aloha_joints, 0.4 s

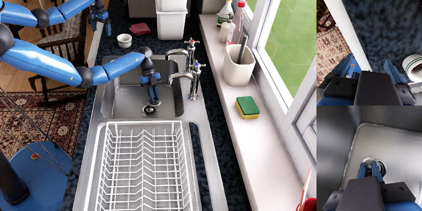R joints 12 37 60 -31 -100 94, 601 -451 91, -18 -47 -87, -94 35 0, 19. L joints -11 55 52 0 -106 25, 712 85 210, 0 0 -100, 25 -97 0, 94. Torso joints 635. Camera -98 -1121 1006, 52 48 -71, 68 -73 1
[-0.184, 0.955, 0.906, 0.007, -1.847, 0.443, 1.00, 0.210, 0.638, 1.053, -0.537, -1.743, 1.641, 0.20, 0.635]

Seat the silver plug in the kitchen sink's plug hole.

[-0.184, 0.955, 0.906, 0.008, -1.848, 0.443, 1.00, 0.198, 0.690, 0.857, -0.499, -1.724, 1.914, 0.00, 0.635]
